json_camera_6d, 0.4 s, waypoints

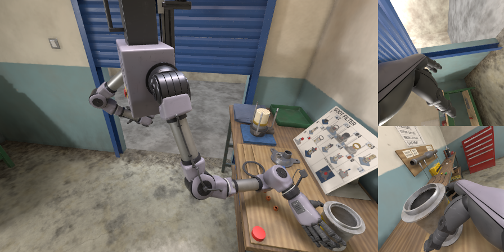R 496 341 607, 86 50 9, -22 53 -82, 96, tips 15 -24 117, 27 114 119, 5 115 120, -17 114 117, -41 110 98. L -446 -65 1290, -88 44 20, 17 66 -73, 96, tips 15 12 123, 26 -105 124, 5 -106 125, -16 -106 122, -40 -102 103. Base. Camera 1543, 1 -84 -54
{"right": {"position": [0.496, 0.341, 0.607], "rotation": [0.458, -0.686, -0.565, -0.224, 0.527, -0.820], "gripper": 0.096, "thumb": [0.015, -0.024, 0.117], "index": [0.027, 0.114, 0.119], "middle": [0.005, 0.115, 0.120], "ring": [-0.017, 0.114, 0.117], "little": [-0.041, 0.110, 0.098]}, "left": {"position": [-0.446, -0.065, 1.290], "rotation": [0.452, 0.603, 0.658, 0.174, 0.664, -0.728], "gripper": 0.096, "thumb": [0.015, 0.012, 0.123], "index": [0.026, -0.105, 0.124], "middle": [0.005, -0.106, 0.125], "ring": [-0.016, -0.106, 0.122], "little": [-0.040, -0.102, 0.103]}, "base": [0.000, 0.000, 0.000]}

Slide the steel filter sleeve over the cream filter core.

{"right": {"position": [0.512, 0.350, 0.608], "rotation": [0.459, -0.685, -0.566, -0.224, 0.528, -0.819], "gripper": 0.096, "thumb": [0.015, -0.021, 0.118], "index": [0.027, 0.113, 0.121], "middle": [0.005, 0.114, 0.122], "ring": [-0.017, 0.114, 0.118], "little": [-0.041, 0.109, 0.098]}, "left": {"position": [-0.446, -0.064, 1.290], "rotation": [0.452, 0.603, 0.658, 0.174, 0.664, -0.728], "gripper": 0.096, "thumb": [0.015, 0.012, 0.123], "index": [0.026, -0.105, 0.124], "middle": [0.005, -0.106, 0.125], "ring": [-0.016, -0.106, 0.122], "little": [-0.040, -0.102, 0.103]}, "base": [0.000, 0.000, 0.000]}
